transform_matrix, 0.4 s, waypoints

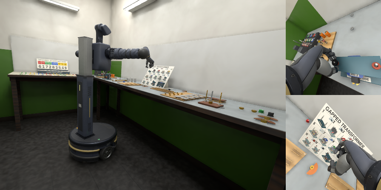R 456 -395 1038, 0 0 -100, 99 -14 0, 14, tips 18 26 106, 17 67 108, 7 43 74, -10 40 66, -22 39 59. L 528 470 929, 1 1 -100, -93 -37 -1, 27, tips 15 -26 124, 24 -67 125, 6 -68 125, -10 -40 64, -22 -39 59. Base. Camera -883 -1252 1025, 81 55 -19, 57 -81 8
right matrix: 0.135 0.991 0.001 0.456 0.991 -0.135 -0.001 -0.395 -0.001 0.001 -1.000 1.038; gripper: 0.014; thumb: 0.018 0.026 0.106; index: 0.017 0.067 0.108; middle: 0.007 0.043 0.074; ring: -0.010 0.040 0.066; little: -0.022 0.039 0.059
left matrix: 0.370 -0.929 0.006 0.528 -0.929 -0.370 0.006 0.470 -0.004 -0.008 -1.000 0.929; gripper: 0.027; thumb: 0.015 -0.026 0.124; index: 0.024 -0.067 0.125; middle: 0.006 -0.068 0.125; ring: -0.010 -0.040 0.064; little: -0.022 -0.039 0.059
base: 0.000 0.000 0.000

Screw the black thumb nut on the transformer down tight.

right matrix: 0.135 0.991 0.002 0.456 0.991 -0.135 -0.001 -0.395 0.000 0.002 -1.000 1.038; index: 0.018 0.066 0.108; middle: 0.007 0.043 0.075; little: -0.021 0.039 0.059
left matrix: 0.945 -0.326 0.005 0.529 -0.326 -0.945 0.009 0.471 0.002 -0.010 -1.000 0.928; gripper: 0.022; thumb: 0.015 -0.030 0.125; index: 0.024 -0.064 0.126; middle: 0.006 -0.064 0.126; ring: -0.010 -0.040 0.065; little: -0.021 -0.039 0.059
